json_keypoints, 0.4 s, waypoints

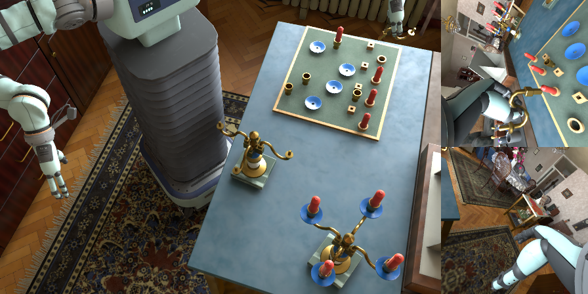R 360 -470 336, 0 0 -100, 90 -43 0, 81, tips 12 -8 104, 17 86 105, 4 87 105. L 437 638 197, 19 23 -96, -81 59 -2, 0, tips 12 -32 104, 18 -48 106, 3 -41 104. Base. Camera 986 -366 1258, -44 24 -87, 57 82 -6
{"right": {"points": [359.6, -469.4, 456.3, 314.6, -448.2, 336.1, 405.5, -491.3, 336.6], "thumb": [12.4, -7.6, 103.8], "index": [17.3, 86.3, 105.2], "middle": [4.0, 87.2, 104.8]}, "left": {"points": [415.1, 610.7, 312.1, 429.3, 644.1, 197.2, 445.5, 632.4, 197.5], "thumb": [12.3, -32.0, 104.5], "index": [17.6, -48.0, 105.6], "middle": [3.5, -40.9, 104.4]}, "base": [0.0, 0.0, 0.000]}

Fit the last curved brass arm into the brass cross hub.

{"right": {"points": [358.6, -470.0, 457.0, 313.7, -448.6, 336.8, 404.6, -491.7, 337.3], "thumb": [12.4, -8.1, 103.8], "index": [17.3, 87.0, 104.7], "middle": [3.9, 87.0, 104.8]}, "left": {"points": [422.3, 462.0, 321.0, 431.1, 505.7, 209.1, 449.5, 497.8, 209.2], "thumb": [13.4, -37.8, 102.8], "index": [17.1, -42.2, 104.4], "middle": [3.5, -40.6, 104.3]}, "base": [0.1, -0.1, 0.000]}
